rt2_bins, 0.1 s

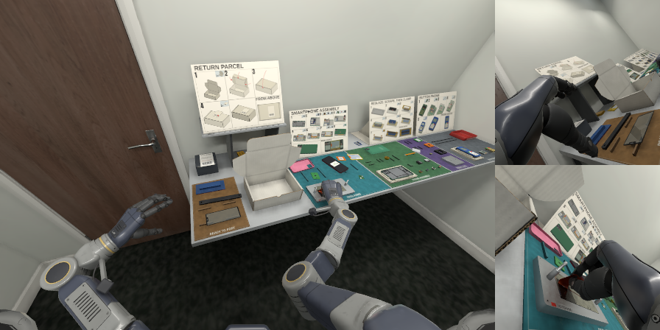R 669 -379 44, 66 -22 -72, 75 6 66, 0, tips 16 41 123, 18 51 125, 6 45 63, -10 43 56, -22 41 51. L 428 282 176, 65 -51 -57, -45 35 -82, 96, tips 15 12 123, 21 -106 124, 4 -106 125, -13 -107 122, -28 -104 102. Base. Head 0 40. Camera 116 1 664, 76 0 -64, 0 -100 0

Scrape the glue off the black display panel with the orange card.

0 132 129 128 128 128 128 254 128 128 128 128 128 128 128 128 128 128 128 128 128 128 128 128 128 128 128 128 128 0 128 128 128 128 128 128 128 128 128 128 128 128 128 128 128 128 128 128 128 128
